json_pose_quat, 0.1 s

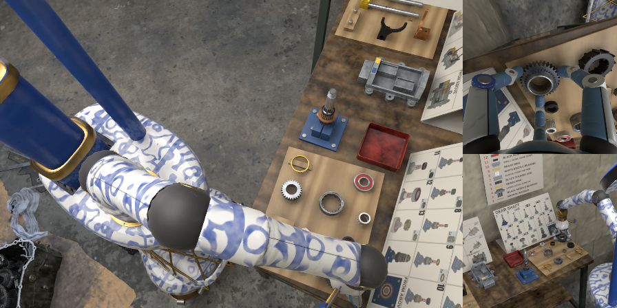R 596 114 30, -1 0 -100, -81 59 1, 63, tips 0 -39 147, 35 20 147, -34 19 146. Base. Camera 511 -13 919, -32 27 -91, 83 55 -13
{"arm": {"position": [0.596, 0.114, 0.030], "rotation": [0.003, 0.453, -0.892, -0.003], "gripper": 0.063, "thumb": [0.000, -0.039, 0.147], "index": [0.035, 0.020, 0.147], "middle": [-0.034, 0.019, 0.146]}, "base": [0.000, 0.000, 0.000]}

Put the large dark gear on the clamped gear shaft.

{"arm": {"position": [0.595, 0.115, 0.033], "gripper": 0.047, "thumb": [0.000, -0.016, 0.139], "index": [0.006, 0.003, 0.135], "middle": [-0.007, 0.004, 0.135]}}
